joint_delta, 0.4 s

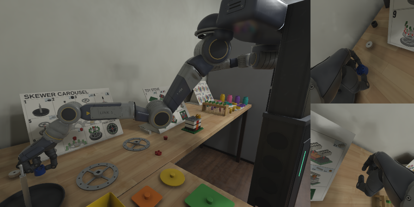R joints 42 92 -102 77 68 -50 46, 637 -229 196, 0 0 -100, 100 0 0, 5, tips 18 32 107, 18 62 108, 7 44 74, -10 40 66, -21 39 60. L joints 62 42 15 50 -14 -54 7, 287 773 30, 0 0 -100, -18 -98 0, 16, tips 17 -25 107, 17 -67 108, 6 -45 63, -10 -42 56, -22 -42 51. Torso joints 630. Base. Camera -285 678 373, 83 -52 -21, -53 -85 2

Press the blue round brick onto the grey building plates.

R500500500500500500500501t500500500i500499500m500500500r500500500l500500500 L434333491767590398415485t500487495i503515494m500500500r500499500l501500500 B500500500
